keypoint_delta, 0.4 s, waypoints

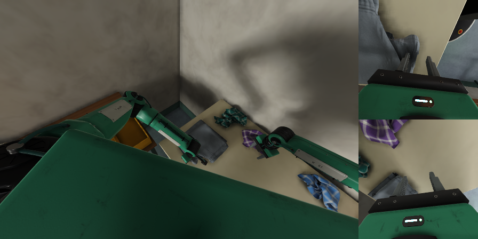R 444 697 222, 0 100 0, 27 0 -96, 60. L 67 828 217, -1 100 -1, -78 -1 -63, 45. Base. Head 17 57. Camera 897, 0 84 54, 100 0 0

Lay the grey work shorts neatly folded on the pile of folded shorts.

R500500500 L471406504519500484482500516 B500500500
